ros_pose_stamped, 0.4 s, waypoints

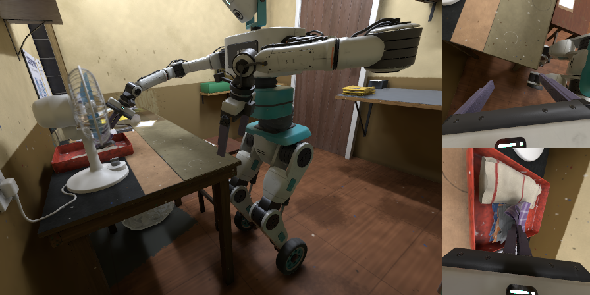R 690 -417 841, 68 0 -73, 73 0 68, 4. L 341 200 882, -2 -34 -94, -89 -43 17, 128. Base. Camera 707 748 1134, -47 -80 -38, -85 53 -6
right_pose: {position: {x: 0.6897, y: -0.4173, z: 0.8406}, orientation: {x: 0.656, y: 0.659, z: 0.261, w: 0.258}}
right_gripper: {position: 0.0043}
left_pose: {position: {x: 0.3413, y: 0.1997, z: 0.8825}, orientation: {x: 0.840, y: -0.513, z: 0.083, w: 0.152}}
left_gripper: {position: 0.1275}
base: {forward: 0.0000, left: 0.0000, turn_left: 0.000}

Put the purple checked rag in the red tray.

right_pose: {position: {x: 0.6888, y: -0.4171, z: 0.8378}, orientation: {x: 0.655, y: 0.659, z: 0.262, w: 0.262}}
right_gripper: {position: 0.0045}
left_pose: {position: {x: 0.3409, y: 0.1992, z: 0.8823}, orientation: {x: 0.838, y: -0.517, z: 0.087, w: 0.150}}
left_gripper: {position: 0.1280}
base: {forward: -0.0005, left: 0.0000, turn_left: 0.000}
